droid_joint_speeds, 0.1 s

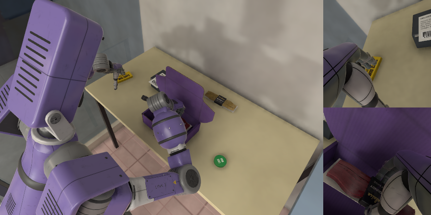R joints 77 21 -56 110 25 -97 55, 523 -15 127, -1 0 -100, 100 9 -1, 49, tips 15 13 125, 21 77 125, 4 77 125, -13 77 121. L joints 54 63 -25 125 37 -98 71, 471 341 151, 0 0 -100, -82 -57 0, 96, tips 15 12 123, 21 -106 124, 4 -106 125, -13 -107 122. Torso joints 426. Base. Camera 102 -414 893, 42 47 -77, 73 -68 -2

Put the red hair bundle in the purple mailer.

[-0.31, -0.03, -0.19, -0.27, -0.34, 0.41, 0.10, 0.64, 0.000, 0.000, 0.000, 0.000, 0.000, 0.000, 0.000, 0.000, 0.000, 0.000, 0.000, 0.000, 0.02, -0.02, -0.01, 0.01, -0.01, -0.03, 0.00, 0.00, 0.000, 0.000, 0.000, 0.000, 0.000, 0.000, 0.000, 0.000, 0.000, 0.000, 0.000, 0.000, 0.000, -0.002, 0.003, 0.00]
